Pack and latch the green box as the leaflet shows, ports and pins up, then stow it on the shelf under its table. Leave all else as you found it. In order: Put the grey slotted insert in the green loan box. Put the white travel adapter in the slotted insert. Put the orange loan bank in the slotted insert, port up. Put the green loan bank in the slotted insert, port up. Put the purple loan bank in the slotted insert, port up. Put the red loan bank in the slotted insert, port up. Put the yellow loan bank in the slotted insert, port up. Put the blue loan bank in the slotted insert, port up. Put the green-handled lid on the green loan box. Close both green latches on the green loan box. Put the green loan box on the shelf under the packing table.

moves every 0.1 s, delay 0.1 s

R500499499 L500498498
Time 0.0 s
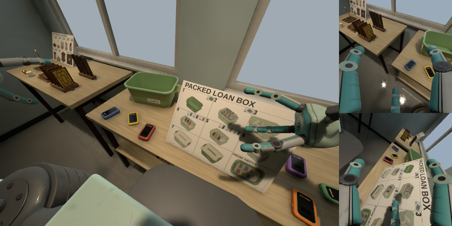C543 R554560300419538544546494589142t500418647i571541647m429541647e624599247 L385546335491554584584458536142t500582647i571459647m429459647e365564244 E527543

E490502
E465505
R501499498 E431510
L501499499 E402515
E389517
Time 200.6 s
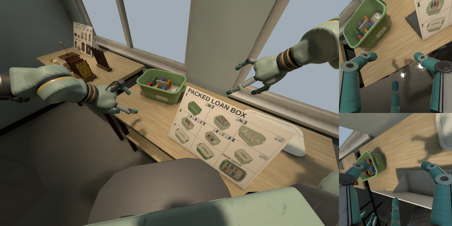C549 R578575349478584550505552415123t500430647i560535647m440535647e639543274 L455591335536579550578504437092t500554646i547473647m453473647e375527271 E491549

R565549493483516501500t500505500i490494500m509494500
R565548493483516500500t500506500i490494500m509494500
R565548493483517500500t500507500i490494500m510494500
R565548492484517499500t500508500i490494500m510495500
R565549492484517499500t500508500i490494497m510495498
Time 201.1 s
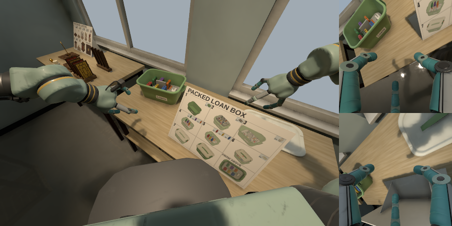C549 R603594347485593533485531406092t500441647i544526647m455526647e643551265 L455591335536579550578504437092t500554646i547473647m453473647e374527271 E491549

R565548493484517498500t500508500i490494493m510494494
R565549493484517497500t500508500i490494489m510494490
R564548493485518496500t500509499i491495489m510494488
R564548493486518496500t500512493i496498494m504498494
R563548493486518495500t500512490i497499497m503498496
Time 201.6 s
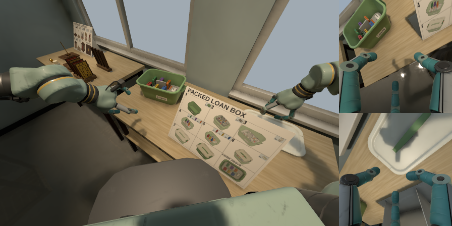C549 R629614344493599515464511407058t500455646i528516635m471517635e643554265 L455591335536579550578504437092t500554646i547473647m453473647e374527271 E491549

R559548493487516495500t500512488e491498529 Le501499501
R546550494490513495500t500510496i493496496m507496495
R532547496494509496500t500498501i500500499m501500499
R518535497t500499499
Rt500503498i497498499m504498499
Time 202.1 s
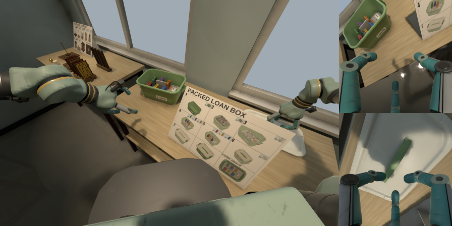C549 R648634342499600501448500415044t500467637i525515632m475514631e640554273 L455591335536579550578504437092t500554646i547473647m453473647e374527271 E491549

Rt500510496i488493494m512493494
Rt500500498i502501501m498501501
R499499499500500500500t500497499i506503503m494503503
hold
hold
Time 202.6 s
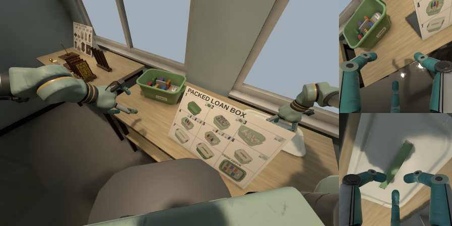C549 R650638342500600500447500415040t500470633i524514632m477514632e639555275 L455591335536579550578504437092t500554646i547473647m453473647e374527271 E491549

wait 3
R498497498
hold
R497497498
hold
hold
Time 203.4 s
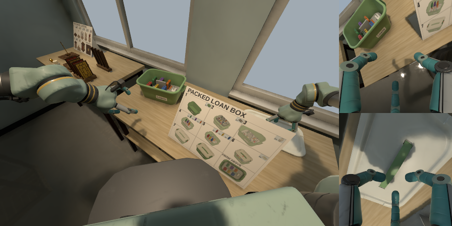C549 R650637342500600500447500415046t500469633i527515633m473515633e639555275 L455591335536579550578504437092t500554646i547473647m453473647e374527271 E491549

hold
R501509500
R503519500
R504527501
R504528501
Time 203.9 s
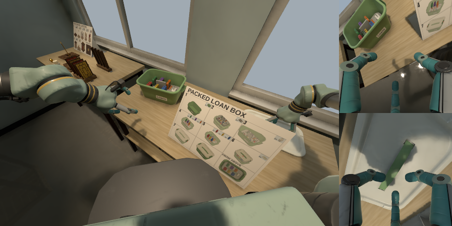C549 R650641342500600500447500415046t500469633i527515633m473515633e639556276 L455591335536579550578504437092t500554646i547473647m453473647e374527271 E491549

R502524500
R501519499
R500511498
hold
hold
